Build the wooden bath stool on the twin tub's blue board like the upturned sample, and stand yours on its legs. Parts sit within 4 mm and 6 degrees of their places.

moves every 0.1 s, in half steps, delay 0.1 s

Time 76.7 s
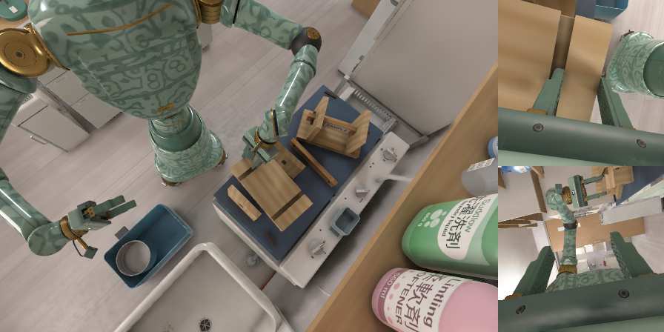C573 R428673273589500546500600500070e330660299 L513693313473594479436499577042e553643392

L414432494498510499500
L401456495498510499500
L395472495496510499500
L389480497496510500500
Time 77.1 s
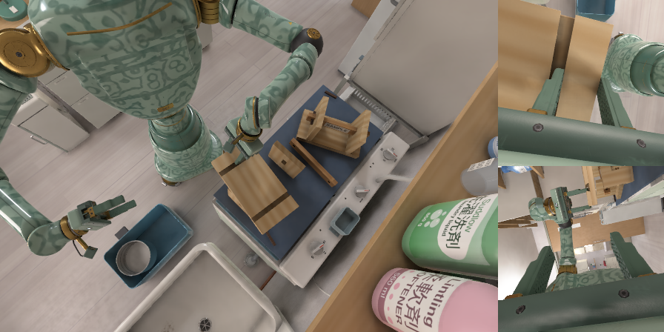C573 R428673273589500546500600500070e330660299 L497679312472594481441499581042e551637382

L389482497497508501500
L392482496497508501500
L389482497496508499500
L392482496496508499500
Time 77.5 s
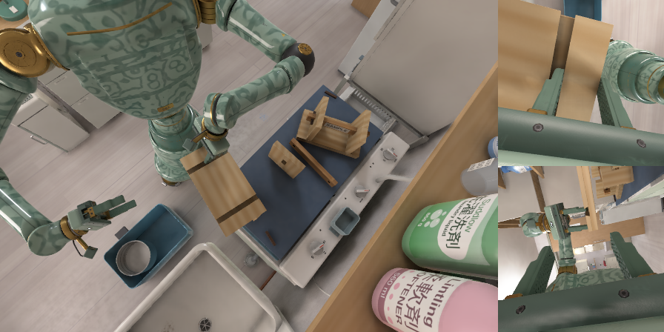C573 R428673273589500546500600500070e330660299 L473675311471594483446498584042e543637368

L389482497496508499500
L392482496496508500500
L398482496496508500500
L417486497497506501500
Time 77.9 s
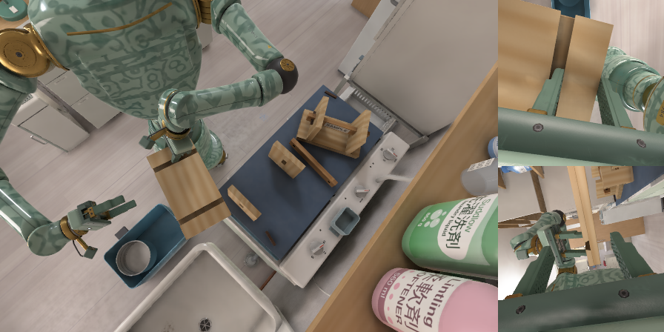C573 R428673273589500546500600500070e330660299 L450672310470594484451499587042e529635353

L439488497497504501500
L468492498
L491494501496502499500
hold
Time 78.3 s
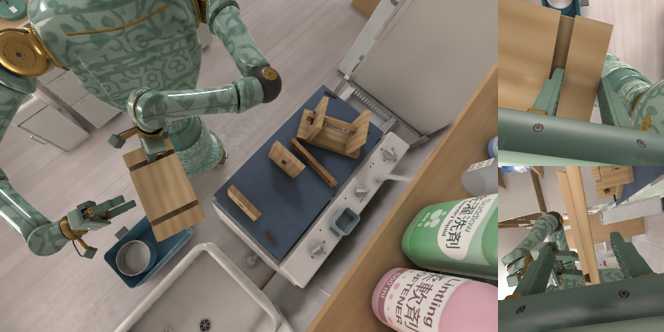C573 R428673273589500546500600500070e330660299 L437671310469594486454498589042e519634346

L502496501496500499500
hold
R503498503 L502498501494500498500
R518498514 L502498501
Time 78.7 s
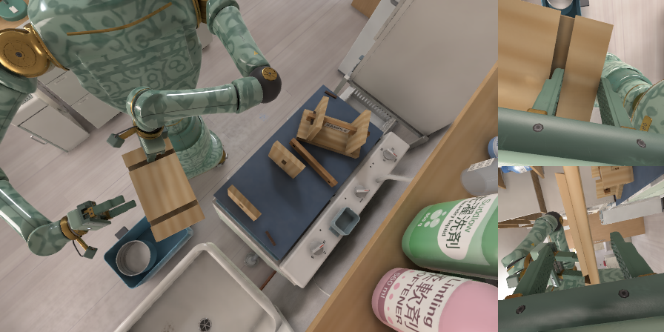C573 R428673273589500546500600500070e330660299 L437671310469594485454499589042e519633346

R538498528502500501500
R556498537
R567498542502500501480
R568498540
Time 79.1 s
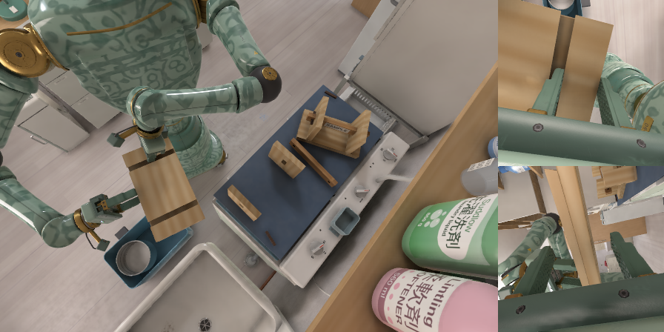C573 R437672279589500546500600501070e332662298 L437671310470594484454500589042e519633346

R562498538
R552498531
R542498523
R523498513
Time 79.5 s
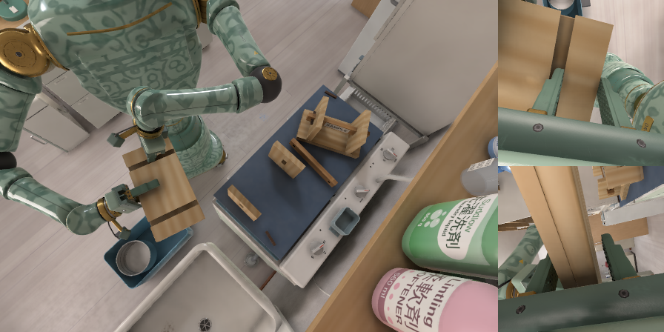C573 R450672286589500546499600502050e338666297 L437671310470594484454500589042e519633346

R507498505
hold
R499500502500502500460
R499500502500502500460
R499498502500500500460
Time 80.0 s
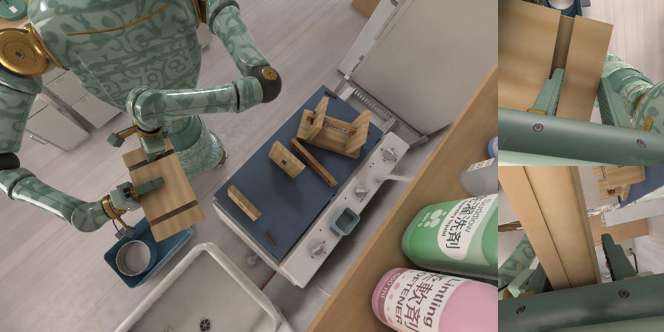C573 R452672287589500546499600502042e340667296 L437671310470594484454500589042e519633346

R500496500500498500490
R500498500502500501490
R499498502502500501490
hold
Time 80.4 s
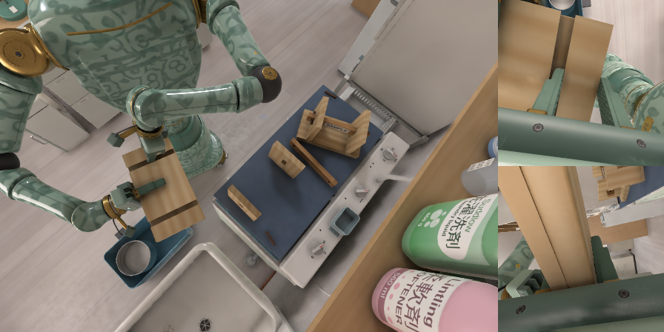C573 R452673287589500546499600501026e340667296 L437671310470594484454500589042e519633346

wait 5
R499496502
hold
hold
L500500500500500500510
L500500500500500500505
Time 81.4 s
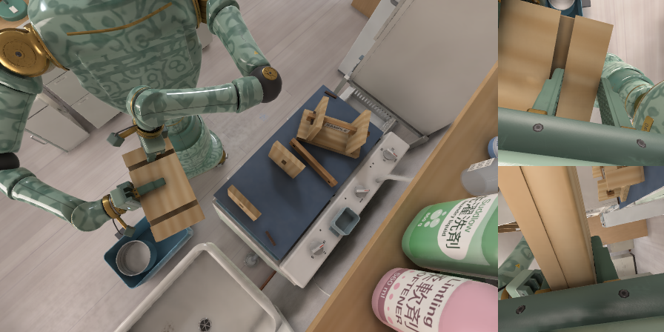C573 R452672287589500546499600501026e340666296 L437670310470594484454500589042e519633346

hold
hold
hold
R500496500
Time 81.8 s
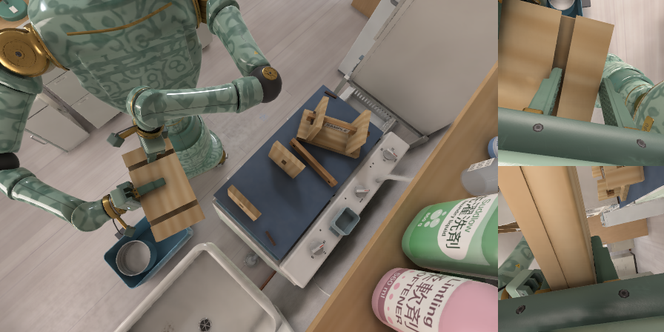C573 R452672287589500546499600501026e340666296 L437670309470594484454500589047e519633346

hold
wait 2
L499472502
L504446500500496500508
L523440492500484500500
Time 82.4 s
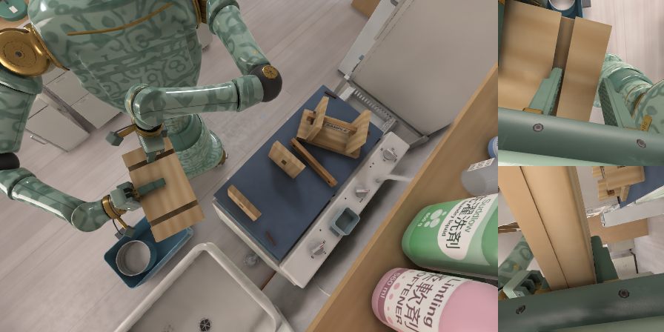C573 R452672287589500546499600502026e340666296 L437667309470594484454500589049e519632346

L542454482497472501500e519482512
L555466477496466500500
L560476472496462500500
L560480472496462500500
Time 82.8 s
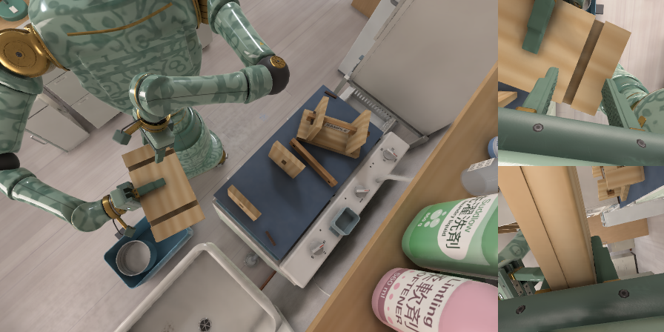C573 R452672287589500546499600502026e340667296 L446658305473593476437502577055e523627348

L560482474496462500500
L560482474496462500500
R499498502 L559484476496462499500
L559490476496462499500
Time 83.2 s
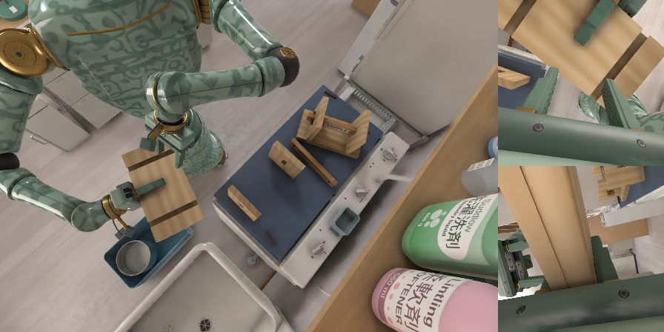C573 R452672287589500546499600502026e340667296 L459654299481592467418503557055e529624353

L557496475496462500500
L554506478496462500500
L553514480496460500500
L550522481496462499500
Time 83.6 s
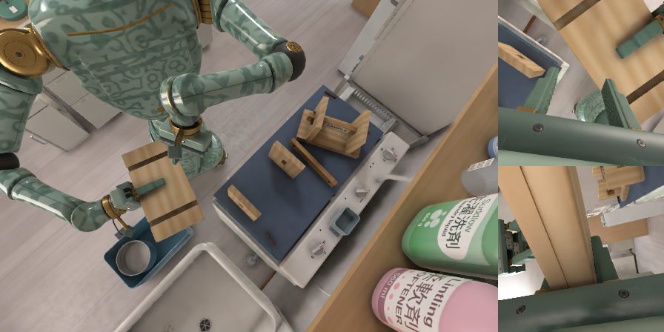C573 R452672287589500546499600502026e340667296 L471654294491591460405504531055e533623356

L546530482496462499500
L543540483496462500500
L543544485496462500500
L545546485496462499500
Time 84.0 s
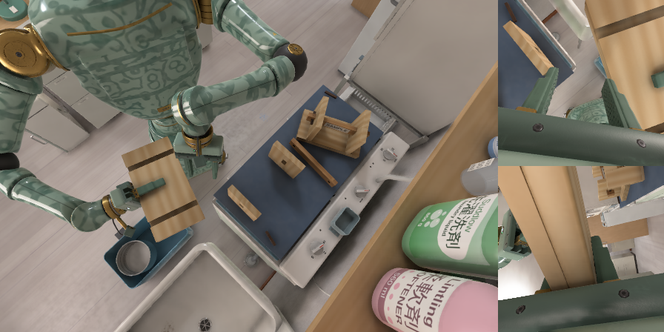C573 R452672287589500546499600502026e340667296 L481662290502590457400504504055e535627358

L542548487496462499500
L542548487496462500500e503508503
L542546487496462500500e503492503
L542546487496462500500e500488500
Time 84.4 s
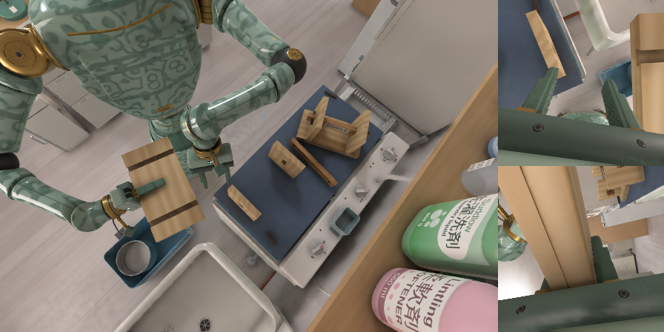C573 R452672287589500546499600502026e340666296 L490672286514589456403503475055e536631359

L542548487496462500500e497498497
L542546487496462500500e492500493
L542548487496462499500e489496489
L541546488496462499500e489496489
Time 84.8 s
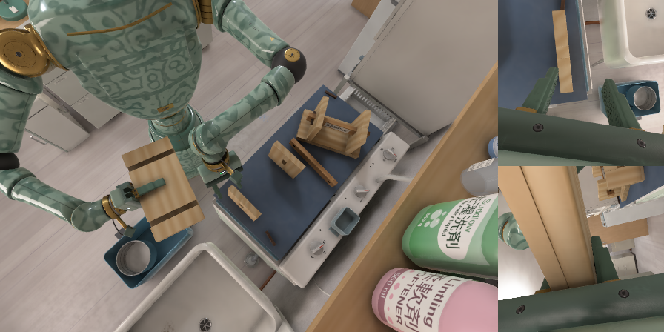C573 R452672287589500546499600502026e340666296 L499682283526588460414502449055e535630358

L539544490496464500500e489502489
L532534491496472500500e489500489
Re499494497 L524524494498480499500e490502492
L512512498498488499500
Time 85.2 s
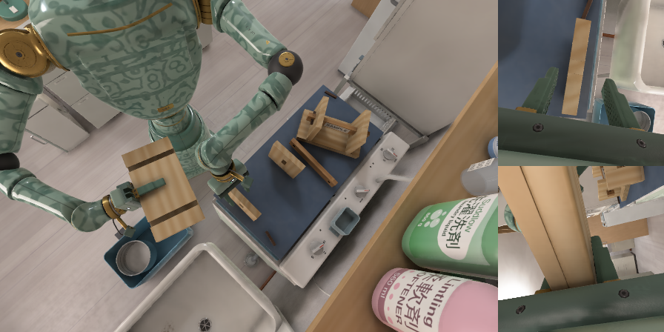C573 R452672287589500546499600502026e340667296 L507691281535587464428500431055e533629356

hold
L499500502
hold
L502502501
L504524500
